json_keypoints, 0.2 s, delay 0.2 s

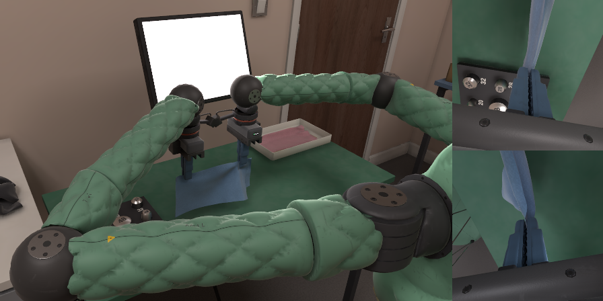R 564 320 158, 0 0 -100, 98 22 0, 2. L 524 494 159, 0 0 -100, -98 -22 0, 2. Base. Camera -360 696 727, 83 -29 -48, -31 -95 4
{"right": {"points": [564.1, 319.7, 277.5, 553.2, 317.2, 157.6, 574.8, 322.1, 157.5]}, "left": {"points": [524.0, 493.8, 278.7, 513.2, 491.4, 158.7, 534.8, 496.2, 158.7]}, "base": [0.0, 0.0, 0.000]}

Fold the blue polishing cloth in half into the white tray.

{"right": {"points": [598.1, 249.4, 276.8, 587.8, 246.8, 156.8, 608.1, 251.5, 156.7]}, "left": {"points": [556.5, 423.1, 277.7, 545.7, 420.7, 157.7, 566.7, 425.5, 157.7]}, "base": [-0.1, 0.0, 0.000]}
